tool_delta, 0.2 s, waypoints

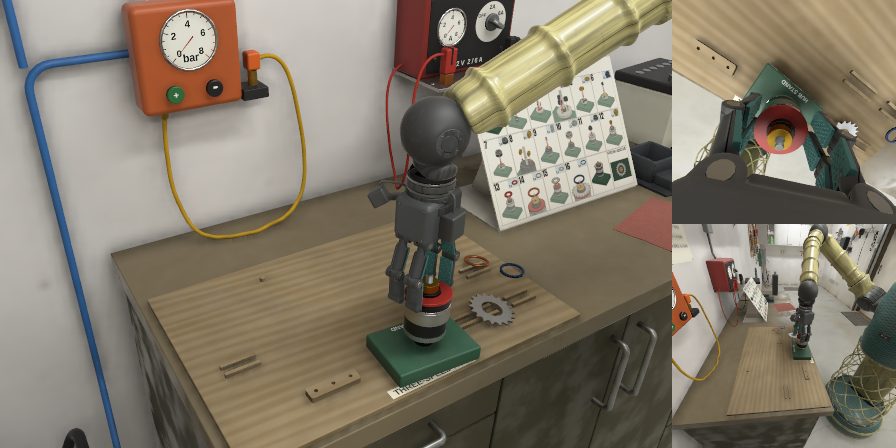R 125 524 727, 0 100 0, 67 0 75, 66. Camera 654, 0 51 86, 100 -1 0

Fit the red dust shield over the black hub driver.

R499500503500500500491
